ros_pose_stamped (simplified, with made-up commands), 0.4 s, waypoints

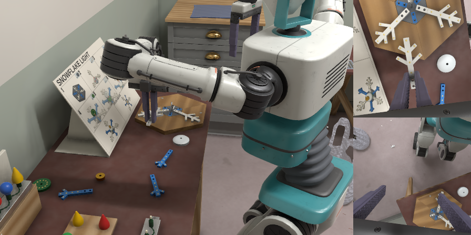R 317 -196 1072, 0 0 -100, 0 100 0, 128. L 463 146 879, 0 0 -100, -92 -40 0, 13. Base. Camera -301 938 1529, 55 -67 -51, -77 -63 0
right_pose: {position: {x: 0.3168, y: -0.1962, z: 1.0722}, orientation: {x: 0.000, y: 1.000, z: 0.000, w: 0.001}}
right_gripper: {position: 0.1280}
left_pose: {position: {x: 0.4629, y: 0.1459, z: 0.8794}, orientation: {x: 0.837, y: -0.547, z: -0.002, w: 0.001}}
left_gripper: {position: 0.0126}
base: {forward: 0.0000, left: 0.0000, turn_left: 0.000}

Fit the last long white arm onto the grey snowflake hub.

right_pose: {position: {x: 0.3167, y: -0.1962, z: 1.0722}, orientation: {x: 0.000, y: 1.000, z: 0.001, w: 0.001}}
left_pose: {position: {x: 0.5132, y: -0.0069, z: 0.9153}, orientation: {x: 0.857, y: -0.516, z: 0.001, w: 0.000}}
left_gripper: {position: 0.0000}
